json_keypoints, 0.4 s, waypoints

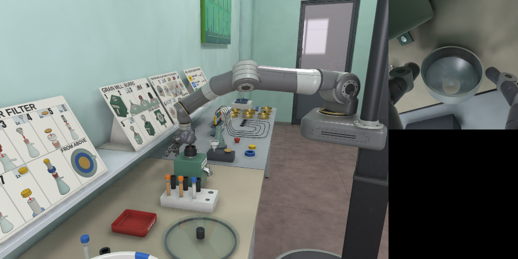R 704 157 845, -1 -5 -100, 99 -14 0, 101, tips 0 -63 176, 30 124 157, 0 61 178, -30 125 156. Camera -74 1260 1397, 53 -80 -28, -84 -55 -2
{"arm": {"points": [705.8, 163.0, 965.2, 644.5, 165.2, 845.6, 764.2, 148.1, 845.1], "thumb": [0.0, -63.4, 175.8], "index": [30.3, 124.4, 157.0], "middle": [0.0, 60.8, 178.3], "ring": [-30.3, 125.1, 156.4]}}

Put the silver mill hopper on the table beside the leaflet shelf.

{"arm": {"points": [706.9, 163.1, 965.0, 651.4, 164.6, 845.5, 759.5, 149.2, 844.9], "thumb": [0.0, -58.4, 175.8], "index": [30.3, 123.9, 157.6], "middle": [0.0, 53.3, 178.3], "ring": [-30.3, 125.1, 156.3]}}
